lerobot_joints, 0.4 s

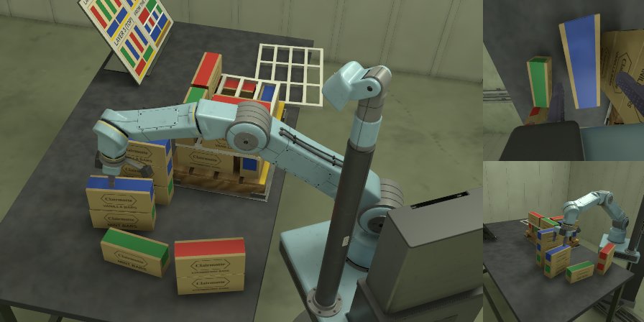R joints -64 52 2 53 -23 78 -26, 359 632 931, 6 15 -99, 93 -36 1, 72. Torso joints 438. Base. Camera -735 663 2072, 66 -24 -71, -31 -95 3
{"j1.pos": -63.9, "j2.pos": 52.3, "j3.pos": 1.7, "j4.pos": 52.6, "j5.pos": -23.0, "j6.pos": 77.7, "j7.pos": -25.5, "grip.pos": 100, "t1.pos": 437.7, "forward.pos": 0.0, "left.pos": 0.0, "turn_left.pos": 0.0}

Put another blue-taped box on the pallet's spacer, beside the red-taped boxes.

{"j1.pos": -63.7, "j2.pos": 52.6, "j3.pos": 2.0, "j4.pos": 54.6, "j5.pos": -22.2, "j6.pos": 74.8, "j7.pos": -24.5, "grip.pos": 100, "t1.pos": 437.8, "forward.pos": 0.0, "left.pos": 0.0, "turn_left.pos": 0.0}
